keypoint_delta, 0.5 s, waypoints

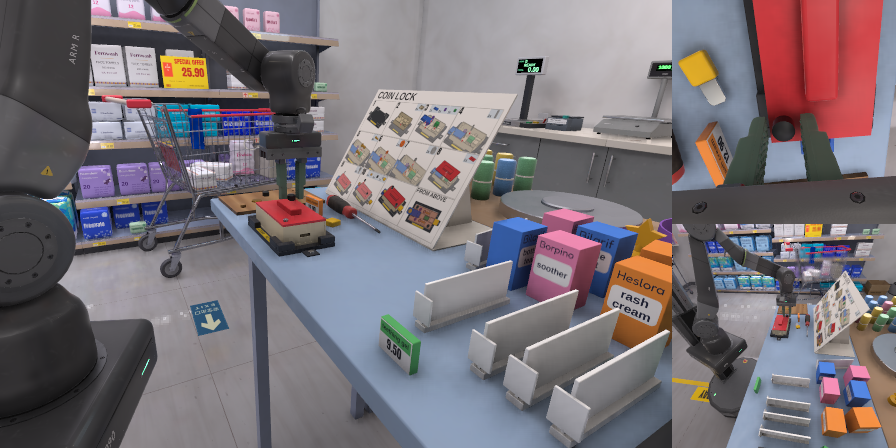R -83 201 750, 0 100 0, -88 0 -48, 24. Base. Camera 266, 1 33 94, 100 -3 0

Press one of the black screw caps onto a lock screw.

R501496500479500489521500512 B500500500
